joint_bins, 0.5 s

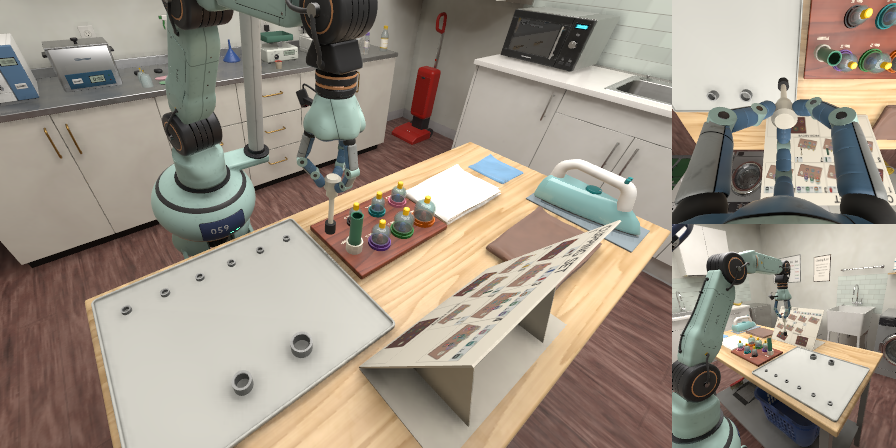R joints -11 15 69 -2 86 -49, 495 90 285, 0 0 -100, 50 87 0, 24, tips 0 -20 145, 18 9 145, -18 10 145. Torso joints 204. Base. Camera 872 -198 588, -60 47 -65, 60 80 4

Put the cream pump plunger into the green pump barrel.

86 124 146 121 116 171 16 128 128 128 128 128 128 128 128 128 128 128 128 128
